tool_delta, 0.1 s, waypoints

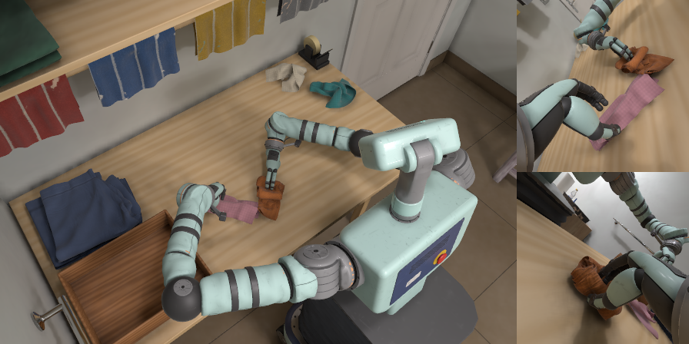R 62 1228 784, -10 88 -47, -19 -48 -86, 28, tips 13 19 105, 18 59 106, 3 59 106. L -106 1140 656, 0 100 0, -33 0 -94, 37, tips 13 -14 104, 18 -64 105, 3 -64 105. Base. Camera 2052, 1 83 56, 100 -2 0

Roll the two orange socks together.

R500501502501500500493t500504500i500497500m500497500 L500499500501500498500t500500500i500500500m500500500 B500500500
